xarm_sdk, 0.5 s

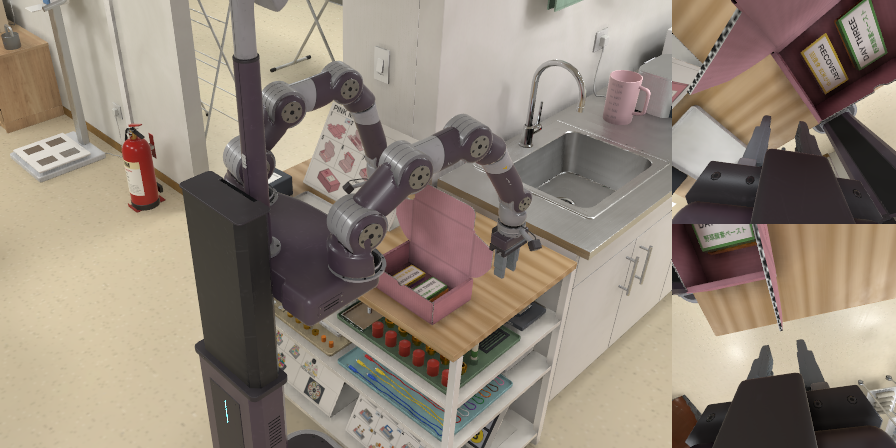R 511 -286 173, 1 1 -100, 100 -3 1, 36. L 435 103 157, 1 0 -100, -75 -67 -1, 37. Base. Camera -870 -1142 1393, 56 61 -57, 73 -68 -1
right.set_servo_cartesian([511.1, -285.8, 172.7, 179.3, -0.3, 88.5])
right.set_gripper_position(326)
left.set_servo_cartesian([435.1, 102.6, 156.5, -179.3, -0.4, -48.2])
left.set_gripper_position(334)
base.move(0.0, 0.0, 0.0)

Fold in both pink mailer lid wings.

right.set_servo_cartesian([511.0, -285.2, 172.8, 179.3, -0.2, 88.5])
left.set_servo_cartesian([501.4, 155.5, 171.3, -179.1, 0.0, -84.1])
base.move(0.1, 0.1, 0.0)
